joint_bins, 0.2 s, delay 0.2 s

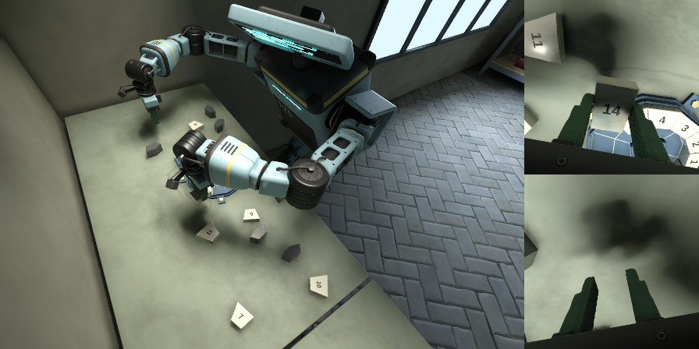R joints 122 51 -94 85 -87 89 -144, 572 -345 75, 0 0 -100, -4 -100 0, 33. L joints 123 24 -93 82 95 -89 -114, 569 110 93, 0 -1 -100, 13 -99 1, 40. Torso joints 393. Base. Camera 694 574 768, -39 -49 -78, -83 55 8

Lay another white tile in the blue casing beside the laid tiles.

128 128 128 128 128 128 128 77 128 97 128 106 130 130 127 2 128 128 128 128
